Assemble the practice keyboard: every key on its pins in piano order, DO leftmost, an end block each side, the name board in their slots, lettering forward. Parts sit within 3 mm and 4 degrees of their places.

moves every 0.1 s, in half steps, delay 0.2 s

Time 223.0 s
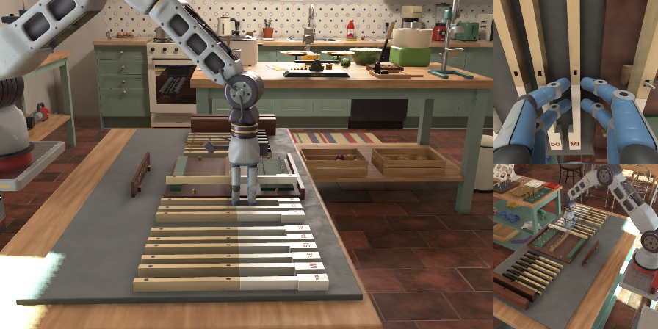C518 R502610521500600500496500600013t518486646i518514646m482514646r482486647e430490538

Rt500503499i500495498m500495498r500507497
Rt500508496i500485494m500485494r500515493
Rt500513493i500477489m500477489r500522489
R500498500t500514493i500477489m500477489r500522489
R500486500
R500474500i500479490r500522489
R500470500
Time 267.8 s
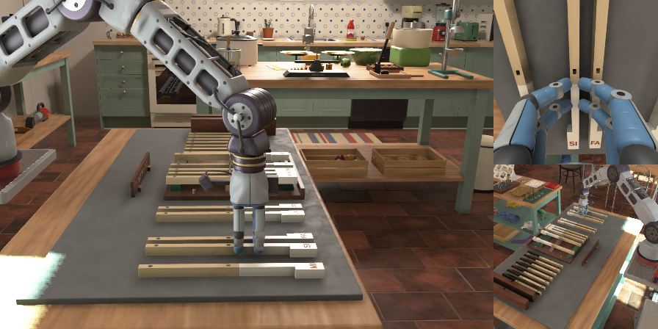C518 R504610463501600500496500600007t518488646i518511645m482510646r482487646e430499498

R500480500
hold
hold
R500472502
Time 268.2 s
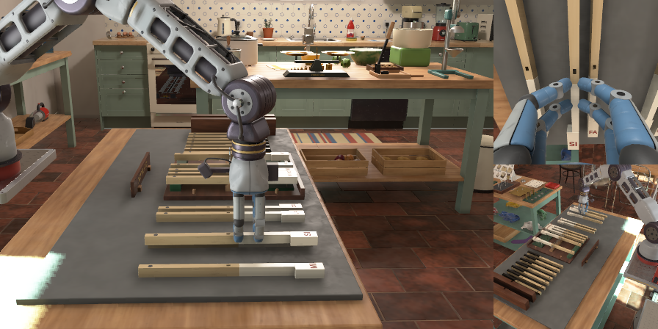C518 R504604464501600500496500600007t518488646i518511645m482510646r482487646e429496498

R499446508
R498434533
R498448561500500502500
R496468587
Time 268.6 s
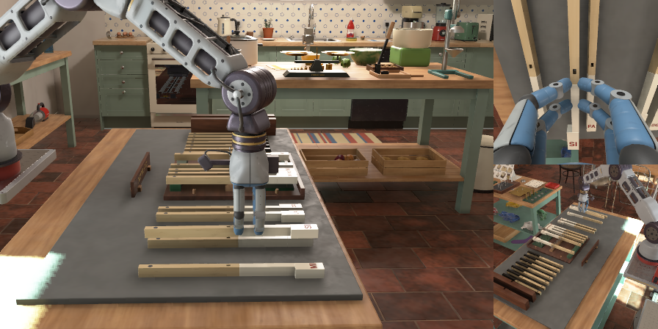C518 R504599464501600500496500600007t518488646i518511645m482510646r482487646e427494499

R496488602
R495500610
R497500609500498500500
R494502608
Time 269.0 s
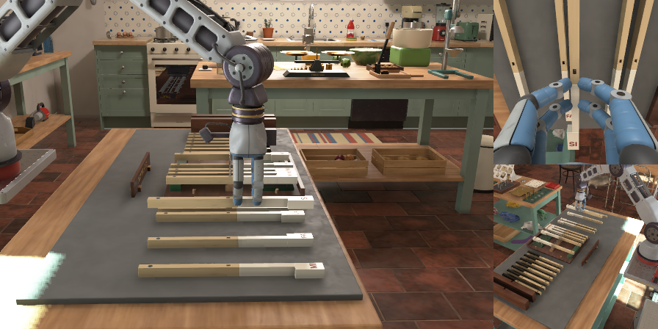C518 R504592480500600500496500600007t518488646i518511645m482510646r482487646e425486508

R494502608
R495500610500500502500
R497500609
R496502607
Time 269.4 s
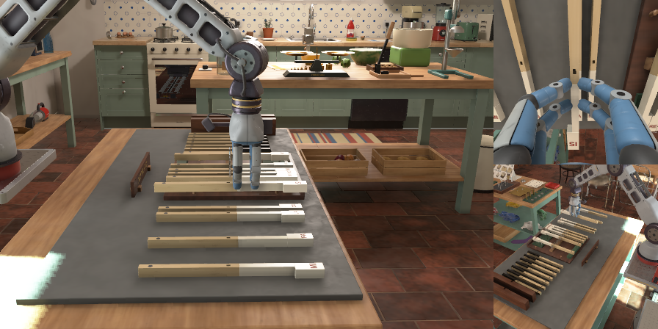C518 R503592503501600499495501600007t518488646i518511645m482510646r482487646e424481520

R495502608
R495500608
R497500609
R496500607
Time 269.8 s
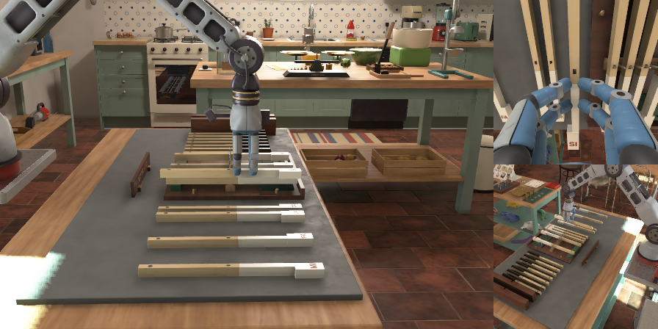C518 R503593525500600499495501600007t518488646i518511645m482510646r482487646e424479531

R495502608
R494502608
R497502609
R496502605
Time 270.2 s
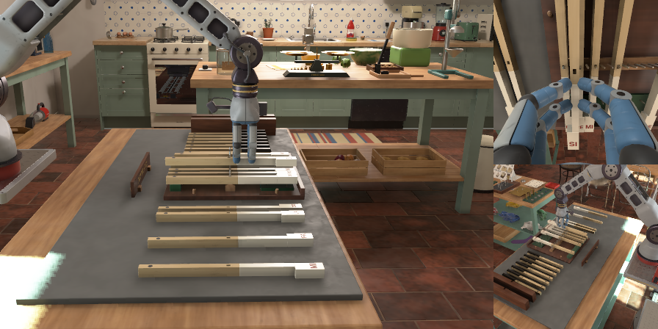C518 R502593548500600499495501600007t518488646i518511645m482510646r482487646e423479542

R495504600
R495506581500498502500
R498506561
R500504532
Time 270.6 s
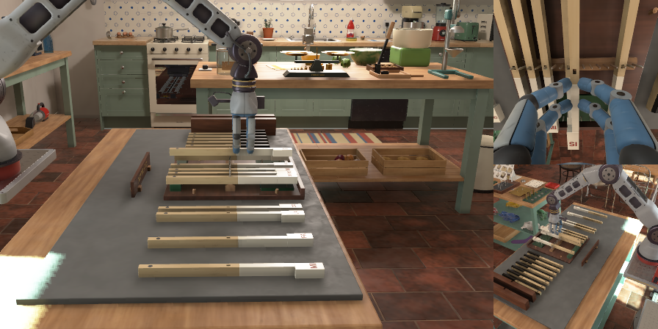C518 R502593572500600500495500600007t518488646i518511645m482510646r482487646e424482555

hold
Rm500479489r500521490
hold
hold
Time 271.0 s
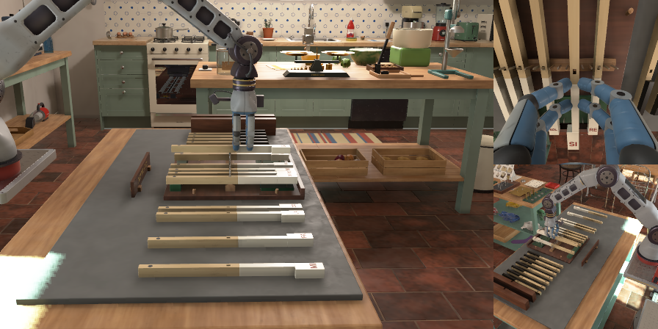C518 R502594578499600499494501600007t518488646i518511645m482510646r482487646e424483558

R502502500
R504504499
R504506497
R502506498
R500510500
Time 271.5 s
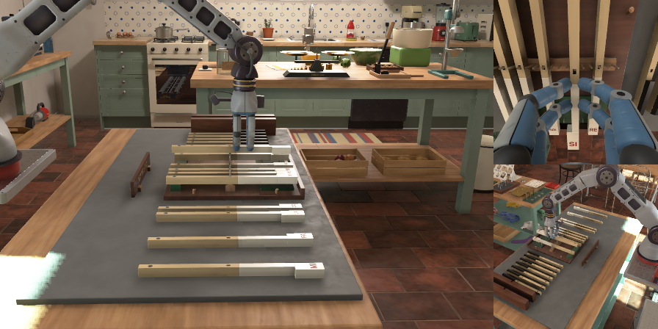C518 R502595578499600500494500600007t518488646i518511645m482510646r482487646e425483557

R500516500
R500518500
R500518500
R500516500
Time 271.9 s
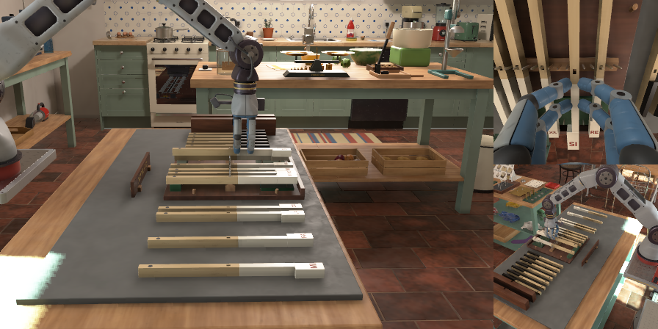C518 R502597578499600500494500600007t518488646i518511645m482510646r482487646e426484558

R500516500
R500514500
R500514500
R500512500
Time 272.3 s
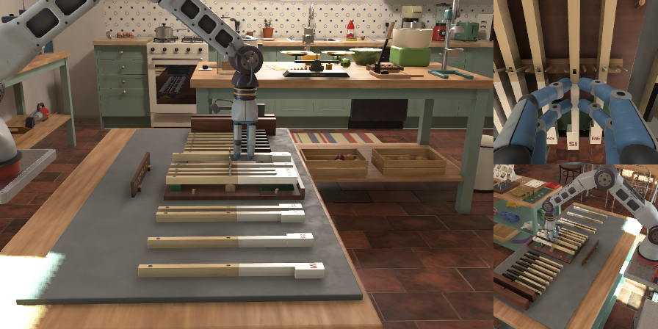C518 R502600578499600500494500600007t518488646i518511645m482510646r482487646e427486558

R500510500
hold
R500502500
hold
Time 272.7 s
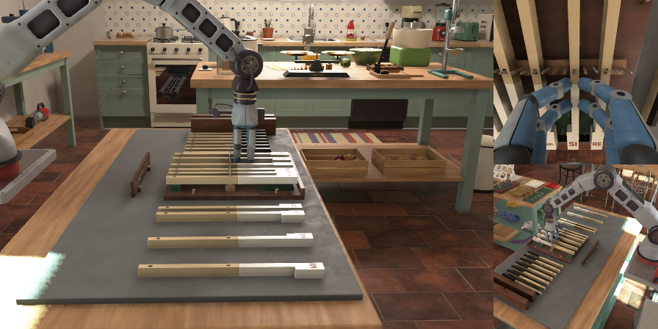C518 R502603578499600500494500600007t518488646i518511645m482510646r482487646e428487558

hold
Rt500511496i500485493m500484492r500516494
Rt500504499i500495498m500494498r500506498
Rt500499500i500501500m500501500r500499500
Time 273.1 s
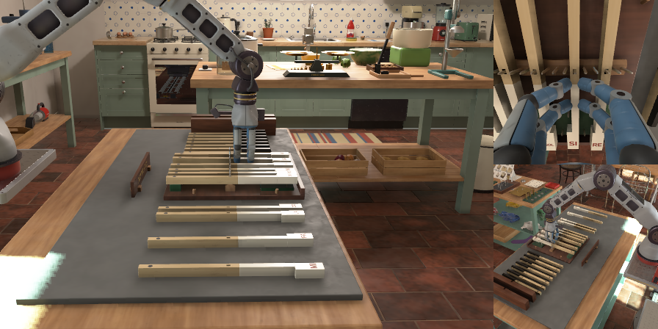C518 R502603578499600500494500600007t518488646i518511645m482510646r482487646e428487558

hold
hold
Rt500499500i500501500m500500499r500499500
Rm500501500
hold
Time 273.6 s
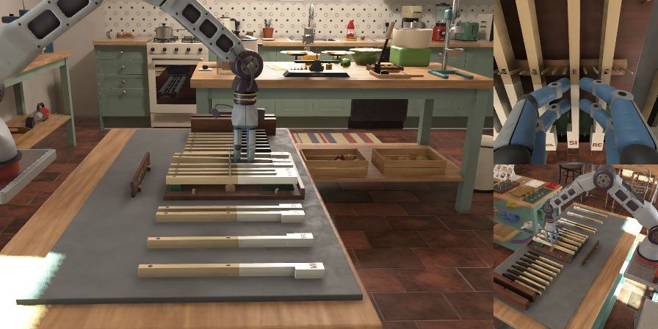C518 R502603578499600500494500600010t518486646i518513645m482512646r482485646e428487558

hold
hold
R499474496m500501500r500501500
R500450484t500499500i500502500m500503500r500499500
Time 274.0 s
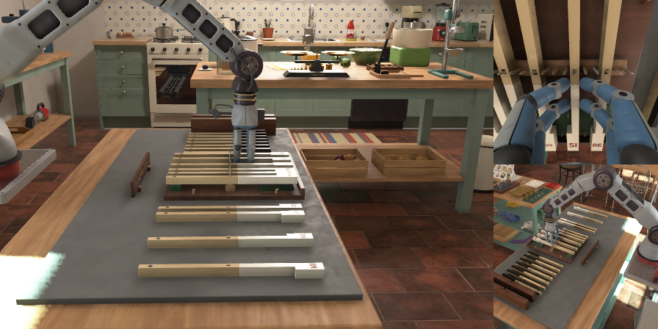C518 R502603578499600500494500600012t518485646i518513646m482513646r482484646e428487558

R501456449500502498500r500499500
R503484415i500502501
R502498395t500499500
R503500393i500501501m500501501
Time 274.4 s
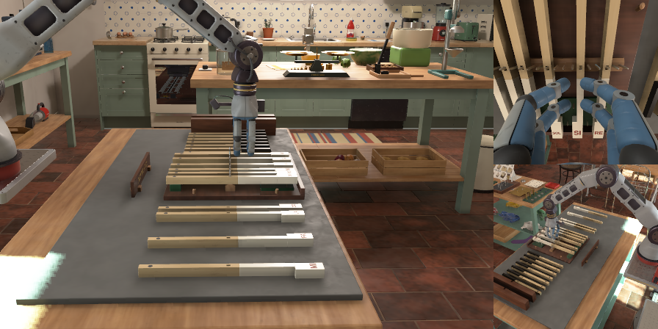C518 R502596574500600500495500600014t518484646i518515646m482515646r482484646e425483555

R503502393
R503502391500500500500
R503502391
R503500391500502500500
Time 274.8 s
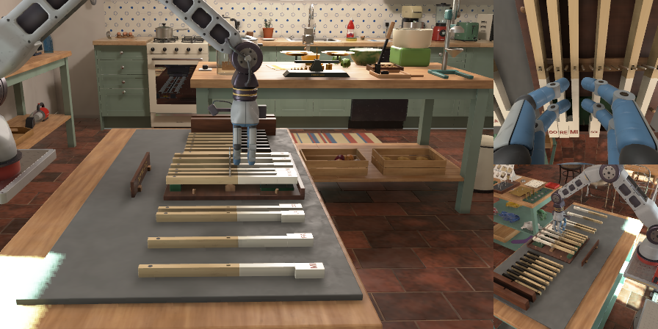C518 R502596552500600500495500600016t518484646i518516647m482516647r482484646e425481544

R504502393
R504502393
R504502393
R503500391
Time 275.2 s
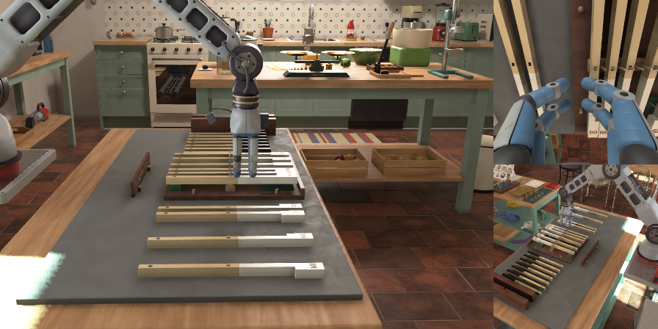C518 R503596529500600500496500600016t518484646i518516647m482516647r482484646e425481533

R503500391
R504502393
R505502392500502498500
R504504393
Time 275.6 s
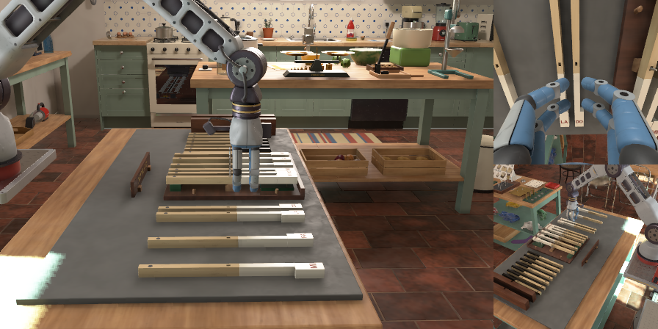C518 R503597506500600500496500600016t518484646i518516647m482516647r482484646e426483521

R504506393
R504510398
R503512419
R500512441
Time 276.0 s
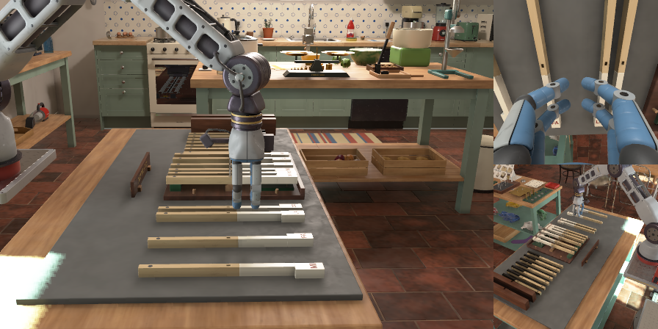C518 R503597484501600500497500600016t518484646i518516647m482516647r482484646e426487510

R502508469
hold
R500500500
hold
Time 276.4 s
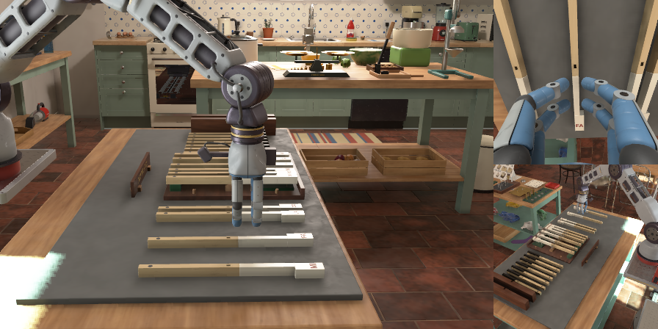C518 R504600471501600500497500600016t518484646i518516647m482516647r482484646e427492503

R500502500
R500518502
R500536502500498500500
R500542502
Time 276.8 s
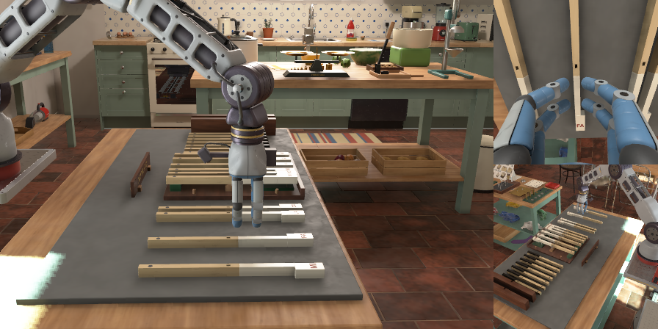C518 R504601471501600500497500600016t518484646i518516647m482516647r482484646e428492503

R500536502500498500500
R500530502
R500526500
R500516500
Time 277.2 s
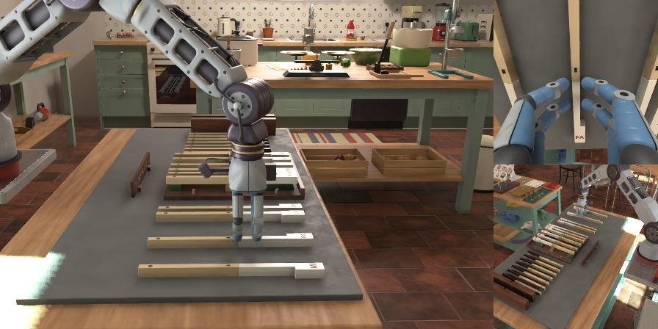C518 R504608471500600500496500600016t518484646i518516647m482516647r482484646e430495502

hold
hold
Rt500501500i500498500m500498500r500501500
Rt500504500i500495500m500494500r500504500
Rt500504500i500495500
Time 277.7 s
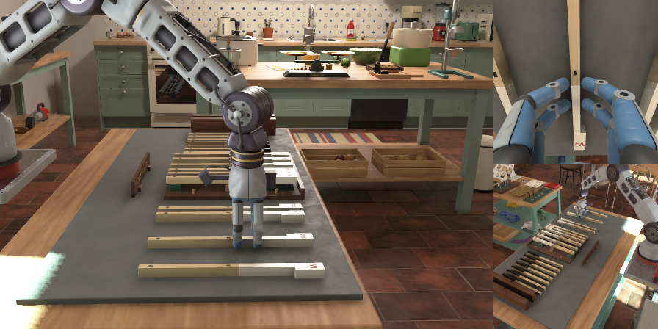C518 R504611471501600500495500600016t518484646i518516647m482516647r482484646e431497502

Rt500504500i500495500m500494500r500504500
Rt499500500i500499499m500498499r500501500
Rt500506498i500491496m500490496r500509497
Rt500512495i500482492m500482491r500517492
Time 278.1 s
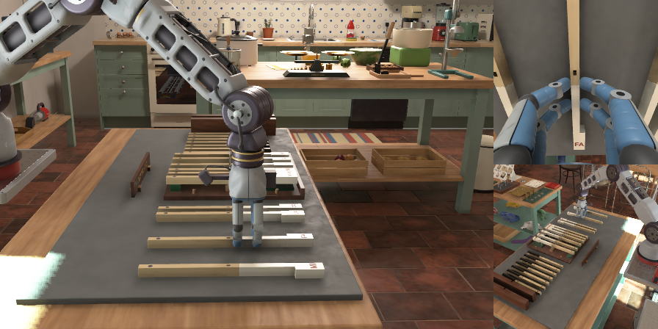C518 R504611471501600500495500600010t518487647i518513647m482512648r482486647e431497502

Rt500516492i500477489m500477488r500523488
R500498500r500522489
R500486500
R500474500
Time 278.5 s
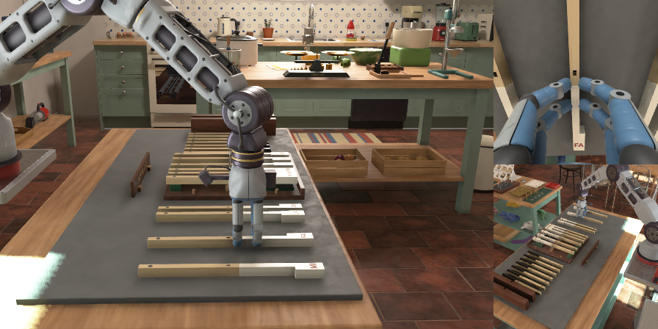C518 R504611471501600500495500600007t518488646i518511646m482511646r482488646e431497502

R500468500
R502472500
R500482500
R500494500
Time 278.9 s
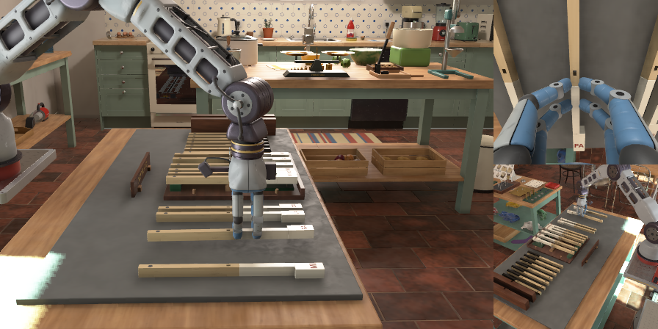C518 R504606471501600500495500600007t518488646i518511646m482511646r482488646e429495502

hold
hold
R500470502
R499442510
R499434540
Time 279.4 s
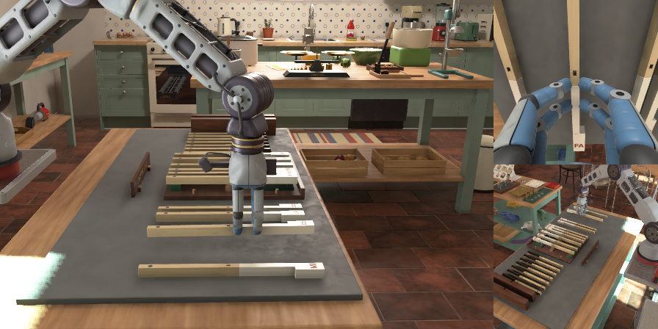C518 R504604471501600500495500600007t518488646i518511646m482511646r482488646e429494502

R498454573500500502500
R497474599
R496492607
R495502614
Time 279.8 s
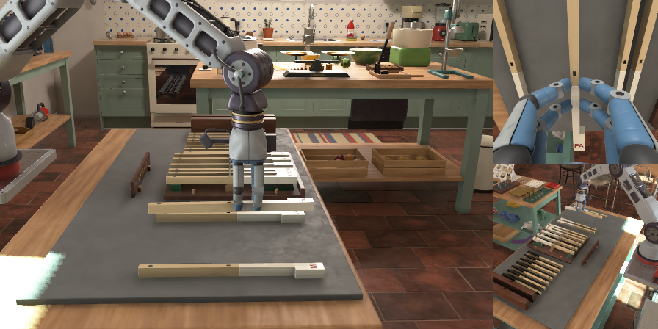C518 R504593479501600500495500600007t518488646i518511646m482511646r482488646e425487508

R496502616
R496502616
R498502615500500502500
R495502614
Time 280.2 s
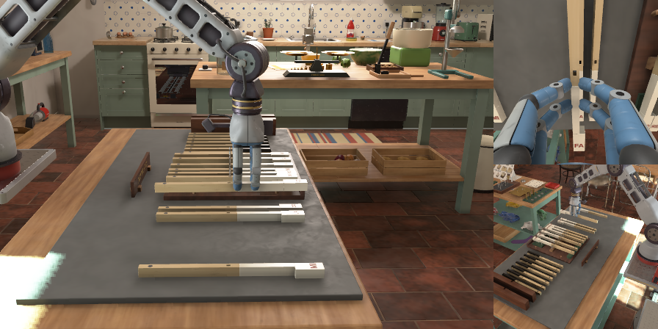C518 R503593502500600500496500600007t518488646i518511646m482511646r482488646e424482519

R495502614
R495500614
R498502615
R497504613
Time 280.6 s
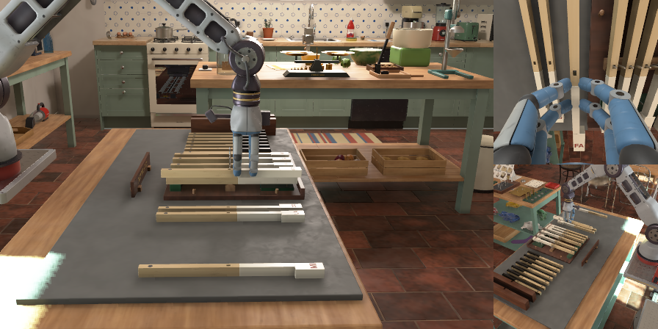C518 R503593526499600500496500600007t518488646i518511646m482511646r482488646e424480531

R496506607
R498506587
R499506565
R499504534
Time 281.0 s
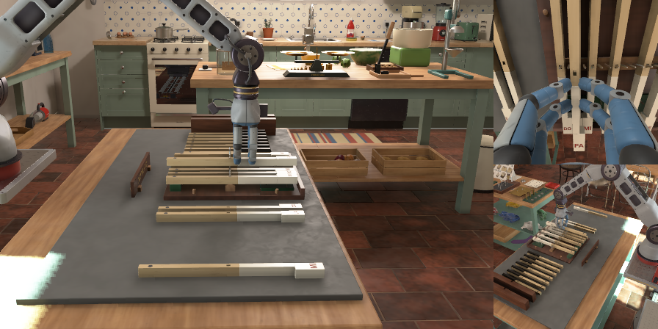C518 R503594549499600500496500600007t518488646i518511646m482511646r482488646e424480543

hold
hold
hold
R500502498500500502500
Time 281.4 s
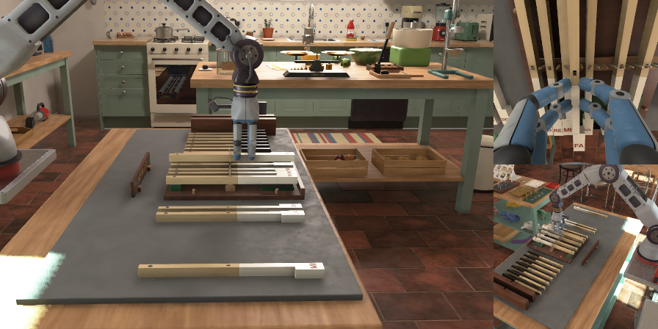C518 R502595558500600500496500600007t518488646i518511646m482511646r482488646e425481547

R502504498499498504500
R502506498499498506500
R500506498
R500510500501500504500
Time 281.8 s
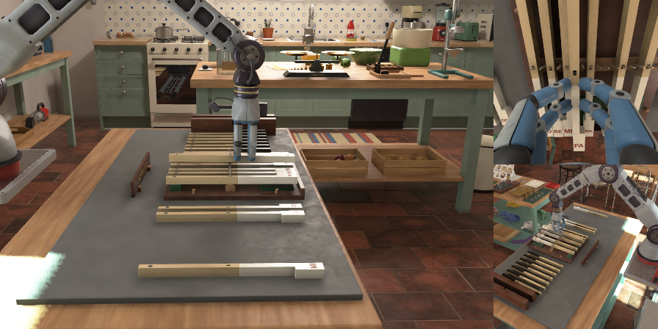C518 R503595558498600500495500600007t518488646i518511646m482511646r482488646e425482547

R500516500
R502522500
R500520498500502498500
R498514500499500496500
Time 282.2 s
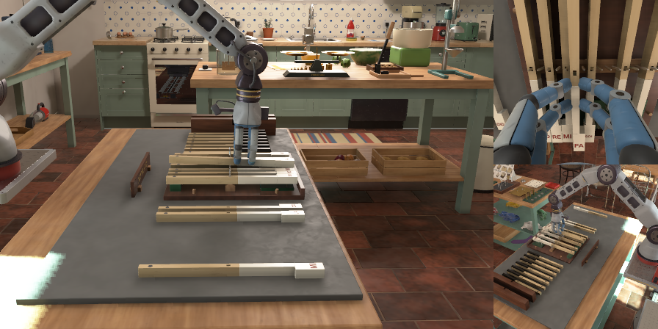C518 R503598558495600500495500600006t518488646i518511646m482511646r482488646e427484547

R498504500499500494500
hold
hold
hold
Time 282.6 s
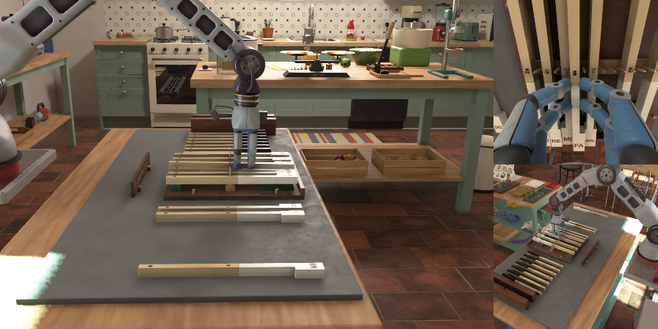C518 R502600558498600499495500600006t518488646i518511646m482511646r482488646e427484548

Rt501511495i499484493m499483493r499516493
Rt500504499i500494498m500494498r500506498
Rt500499500i500501500m500501500r500499500
hold
hold
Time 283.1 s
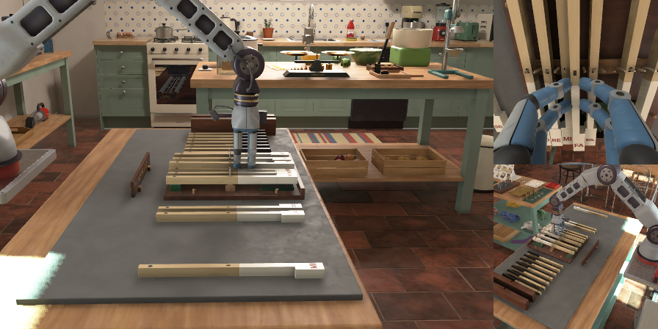C518 R502600558498600499495501600007t519488646i518511646m482511647r482488646e427484548

Rt500499500i500500499m500500499r500499500
Rt500498500i500501500m500501500r500498500
Ri500501500
Ri500501500m500501500
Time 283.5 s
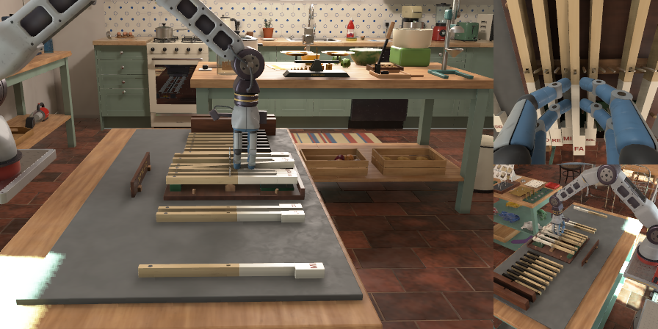C518 R502600558498600499495501600011t518486646i518513646m482513647r482486646e427484548

Rt500501500
hold
hold
R500484484
R499470462500500498500
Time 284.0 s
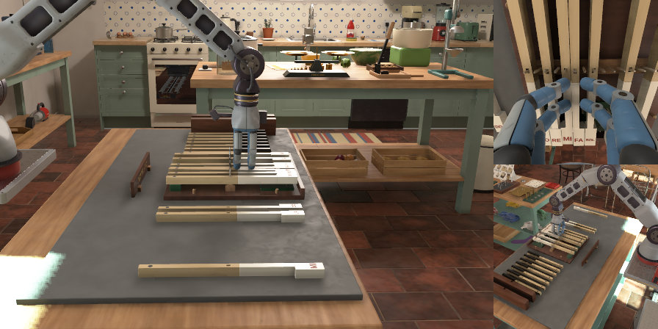C518 R502600558498600499495501600013t518485646i518514646m482514646r482485646e427484548

R500476429t500499500i500501500m500502500
R503494405502502498500i500502500
R503502389t500498500m500502500
R503502387
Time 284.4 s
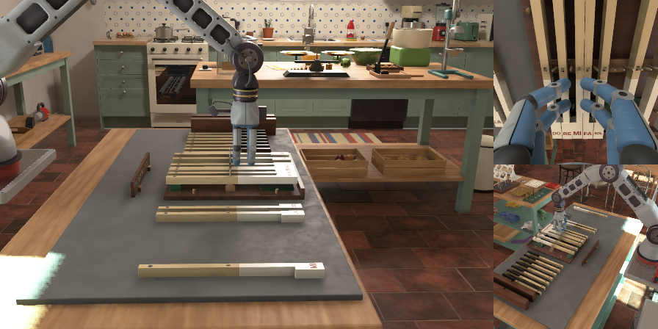C518 R502596550499600499495501600013t518486646i518515646m482514646r482484646e425481544

R503504387500502500500
R503504387
R503506391
R502510397498500498500
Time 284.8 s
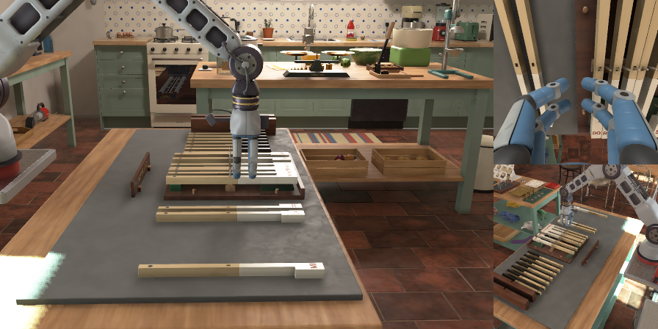C518 R503597527500600500496500600016t518484646i518516646m482516647r482484646e425481531

R503512415
R502512437
R501510466
hold
